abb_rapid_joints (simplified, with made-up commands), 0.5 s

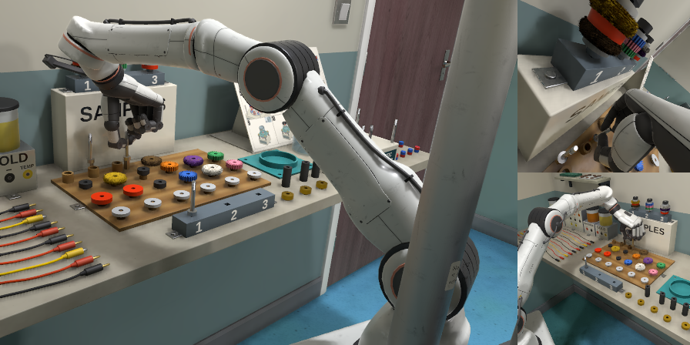R joints -29 44 53 -70 96 60, 763 229 56, 3 -6 -100, 59 -80 6, 0, tips 24 51 155, 26 78 158, 9 62 105, -14 57 94, -30 56 85. Torso joints 394. Base. Camera -360 558 463, 80 -49 -36, -49 -87 10
MoveAbsJ [-29.4,44.2,53.1,-70.2,96.4,59.9], v10, fine, tool0;
g_MoveTo 0.0;
Set_thumb [24.4,51.4,155.1];
Set_index [26.4,78.0,157.7];
Set_middle [9.0,61.9,105.3];
Set_ring [-14.0,56.8,94.0];
Set_little [-30.2,55.8,84.9];
Set_torso [394.1];
Set_base [0.0,0.0,0.0];

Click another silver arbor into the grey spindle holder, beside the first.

MoveAbsJ [-29.4,43.4,51.8,-70.9,98.6,57.6], v40, fine, tool0;
Set_thumb [25.3,58.2,151.2];
Set_index [27.4,72.0,153.3];
Set_middle [9.2,61.7,96.6];
Set_ring [-13.9,56.7,86.2];
Set_little [-29.3,56.9,77.6];
